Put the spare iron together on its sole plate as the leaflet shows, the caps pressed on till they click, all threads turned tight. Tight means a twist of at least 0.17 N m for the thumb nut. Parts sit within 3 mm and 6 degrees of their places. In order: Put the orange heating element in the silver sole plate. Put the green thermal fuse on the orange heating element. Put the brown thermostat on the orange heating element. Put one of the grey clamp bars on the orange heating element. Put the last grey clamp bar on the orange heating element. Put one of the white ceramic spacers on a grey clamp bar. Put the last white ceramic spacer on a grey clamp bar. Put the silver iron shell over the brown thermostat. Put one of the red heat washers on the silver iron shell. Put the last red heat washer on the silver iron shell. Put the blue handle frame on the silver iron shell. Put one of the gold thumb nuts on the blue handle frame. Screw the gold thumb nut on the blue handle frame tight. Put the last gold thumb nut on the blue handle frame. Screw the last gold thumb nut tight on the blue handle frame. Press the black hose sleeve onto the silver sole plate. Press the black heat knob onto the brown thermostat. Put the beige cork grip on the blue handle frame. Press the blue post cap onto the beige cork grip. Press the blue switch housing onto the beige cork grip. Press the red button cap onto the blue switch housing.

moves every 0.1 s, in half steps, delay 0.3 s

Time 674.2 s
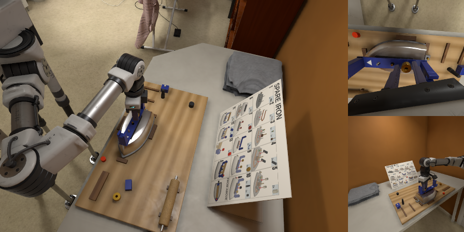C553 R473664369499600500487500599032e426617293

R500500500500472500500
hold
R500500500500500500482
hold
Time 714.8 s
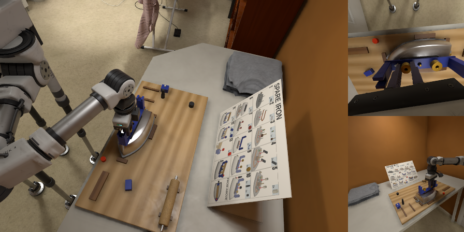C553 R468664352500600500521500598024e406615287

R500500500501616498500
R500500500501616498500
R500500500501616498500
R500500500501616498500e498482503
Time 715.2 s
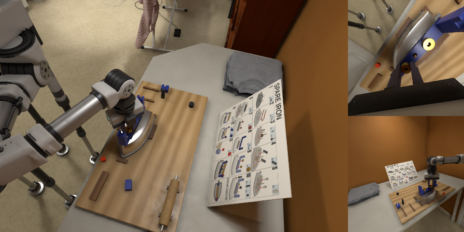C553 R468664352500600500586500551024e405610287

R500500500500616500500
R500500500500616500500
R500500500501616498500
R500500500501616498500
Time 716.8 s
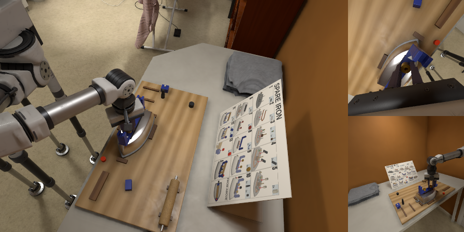C553 R468664352499600499408499460023e403590291

R500498500500558500500
R500498500500520500500
hold
hold
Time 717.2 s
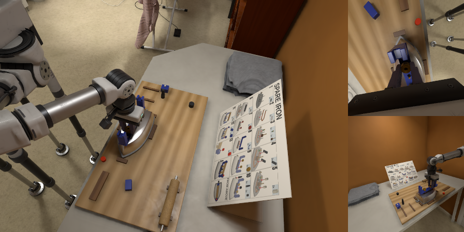C553 R468664352499600500407499536022e403589292

hold
hold
hold
R500496500
hold
hold
R500496500500500500510
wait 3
R500502500500484500500
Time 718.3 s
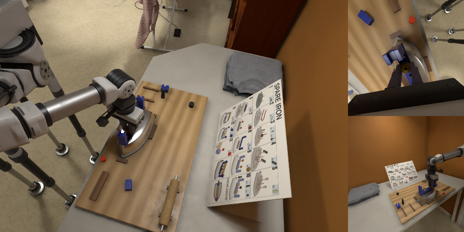C553 R468664352499600500410499544022e403588292

R500502500500442500500
R499500502500404500500e504538488
R500500500500386500500
R500500500500384500500
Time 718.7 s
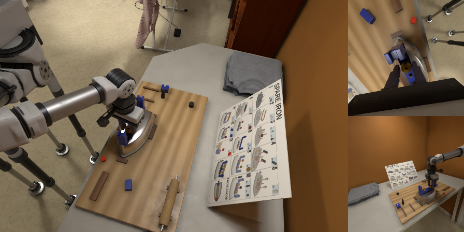C553 R468664352499600499407500537032e403588292

R500500500499384502500
R500500500499384502500
R500500500500384500500
R501500498500384500500
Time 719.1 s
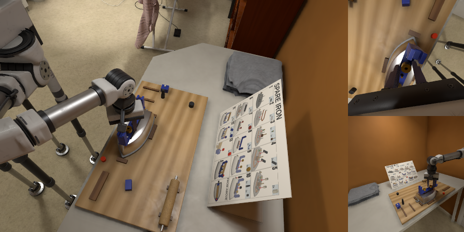C553 R468664352499600500408499460032e403595290

R500500500500384500500e503538492
R500500500500384500500
R498500499500384500500
R500500500500384500500
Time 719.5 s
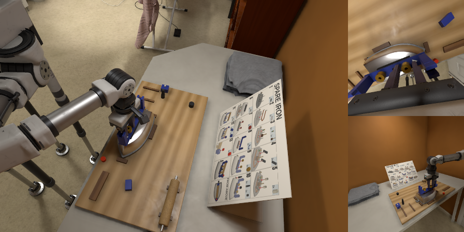C553 R468664352499600499466499406032e404601288

R500500500500384500500
R500502500500384500500
R500500500500384500500
R500500500500382500500
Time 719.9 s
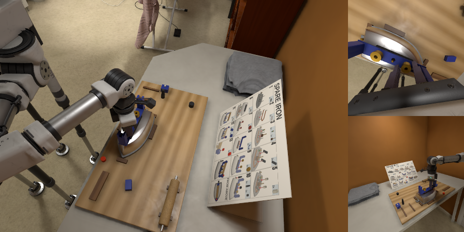C553 R468664352500600500546500411032e405608287

R500500500498384499500
R500500500500384500500
R500500500499384502500e507524500
R500500500499384502500
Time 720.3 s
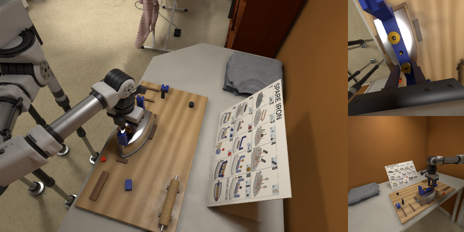C553 R468664352500600500596500473032e406612287

R500500500500384500500
R500498500500384500500e496482499
R500500500500384500500
R500500500500384500500
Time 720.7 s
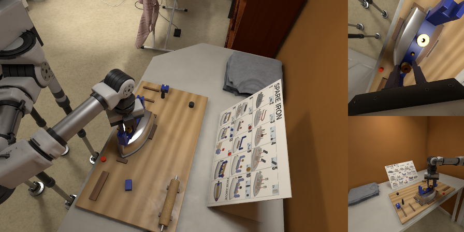C553 R468664352500600500586500552032e406617287

R500502500500384500500
R500500500497384500500
R499500502497384500500
R500500500500400500500
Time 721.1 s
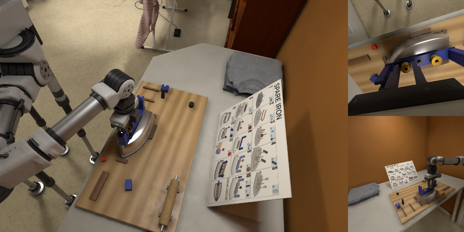C553 R468664352500600500521500598032e406617287

R501500498500442500500
R500500500500480500500
hold
R500500500500500500482
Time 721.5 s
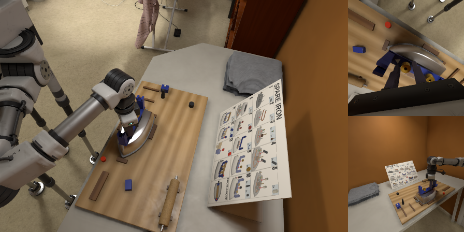C553 R468664352500600500449500586032e407620287

hold
hold
hold
hold
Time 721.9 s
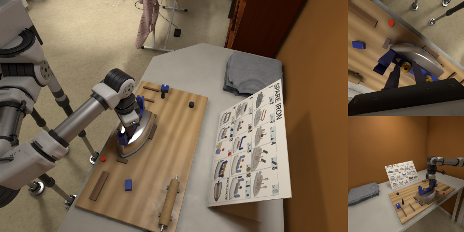C553 R468664352500600500446500584032e407621287

hold
R500500500500518500500
R500500500500560500500
R500500500500596500500
R500500500500612500500
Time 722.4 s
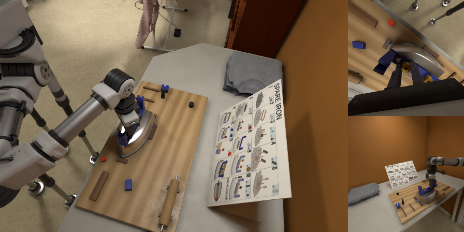C553 R468664352500600500447500585024e407620287

R500500500500616500500
R500500500501616498500
R500500500501616498500
R499500502501616498500
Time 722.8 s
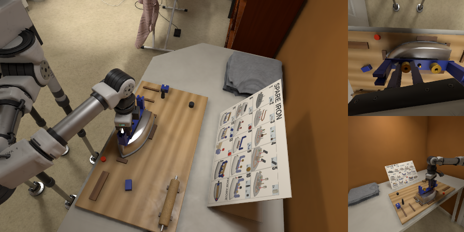C553 R468664352500600499510501599024e407617287

R499500502501616498500
R499500502503616500500e496486502
R500500500503616500500
R500500500501616498500
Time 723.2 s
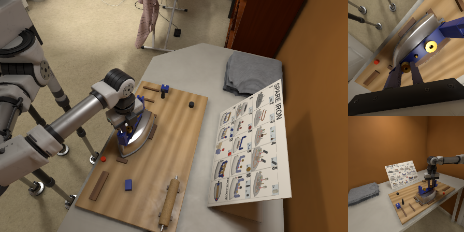C553 R468664352500600499580500560024e406612287

R500500500500616500500
R502500501500616500500
R502500501501616498500
R502500501501616498500
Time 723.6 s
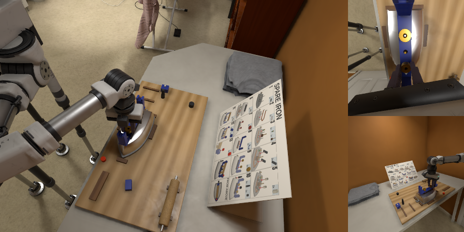C553 R468664352500600499599500483024e405608287

R500500500500616500500
R500500500500616500500e498472506
R500500500498616499500
R500500500498616499500
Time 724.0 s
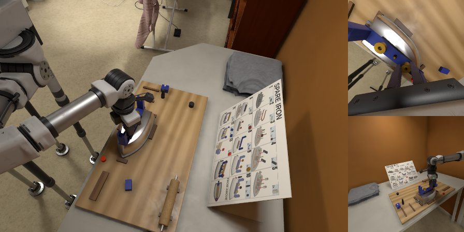C553 R468664352500600500555500417024e404602288

R499500502500616500500
R499500502500616500500
R499500502500616500500e497468510
R499498502500616500500e500500500
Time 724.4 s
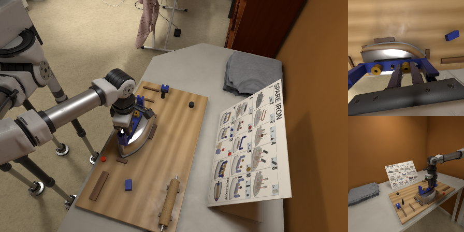C553 R468664352500600499477499403023e404596290

R499498502500616500500e501506498
R500498503500616500500
R500498503501616498500e500494503
R500498503501616498500e498504499
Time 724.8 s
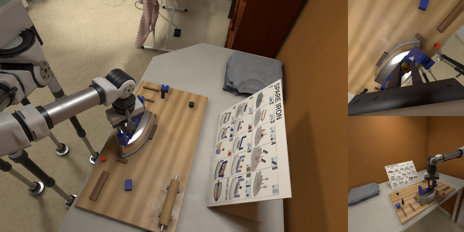C553 R468664352499600499413499450022e403591291

R500498503501600498500
R500498503500558500500e500492503
hold
hold
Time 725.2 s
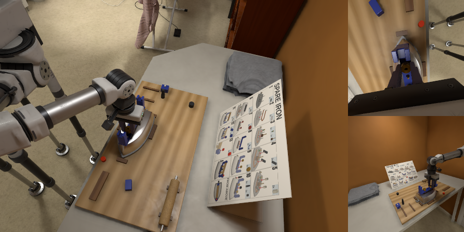C553 R468664352499600500404499529022e403590291

R500500500500500500500
hold
R500500500500500500490
hold
R500500500500498500510
hold
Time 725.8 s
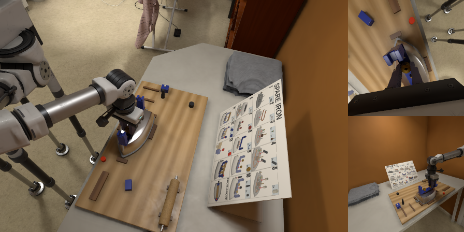C553 R468664352499600500410499544022e403589292

R500500500500500500500
hold
hold
R502500501500472500500
R502498501500428500500
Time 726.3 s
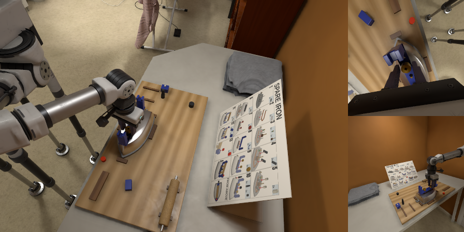C553 R468664352499600500410499544032e403589292

R502498501500396500500
R500500500500388500500
R500500500500386500500
R499500502500386500500e503538490
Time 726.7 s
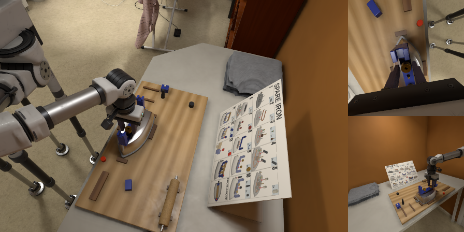C553 R468664352499600500401499514032e403591291

R500500500500386500500
R500500500500388500500
R500500500500388500500
R500500500500386500500
